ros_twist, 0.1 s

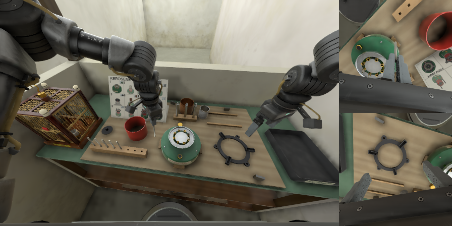R 400 -360 293, 1 0 -100, -34 94 -1, 110. L 472 74 249, -1 1 -100, 87 49 0, 6. Base. Head 0 45. Camera 131 -1 651, 70 0 -71, 0 -100 0

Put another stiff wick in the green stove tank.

right_twist: {linear: {x: 0.000, y: 0.000, z: 0.000}, angular: {x: 0.00, y: 0.00, z: 0.00}}
right_gripper: {position: 0.110}
left_twist: {linear: {x: 0.069, y: -0.281, z: 0.053}, angular: {x: 0.00, y: 0.00, z: 0.00}}
left_gripper: {position: 0.000}
cmd_vel: {linear: {x: 0.000, y: 0.000}, angular: {z: 0.00}}
head: {pan: 0.00, tilt: 0.00}
